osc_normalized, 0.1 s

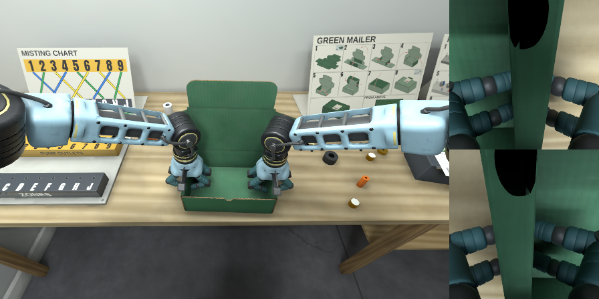R 476 -129 2, 1 -4 -100, 3 100 -4, 6, tips 19 -11 109, 19 12 108, -19 11 108, -19 -11 109. L 486 102 2, 0 4 -100, 4 100 4, 6, tips 19 10 107, 19 -11 108, -19 -11 108, -19 10 108. Base. Head 0 48. Camera 132 0 560, 66 0 -75, 0 -100 0

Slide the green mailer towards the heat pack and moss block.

[0.000, 0.000, 0.000, 0.000, 0.000, 0.000, 0.79, 0.000, -0.015, 0.001, 0.000, 0.014, 0.002, 0.000, 0.015, 0.001, 0.000, -0.015, 0.002, 0.000, 0.000, 0.000, 0.000, 0.000, 0.000, 0.80, 0.000, 0.015, 0.001, 0.000, -0.015, 0.001, 0.000, -0.014, 0.002, 0.000, 0.016, 0.001, 0.000, 0.000, 0.000, 0.000, 0.000]
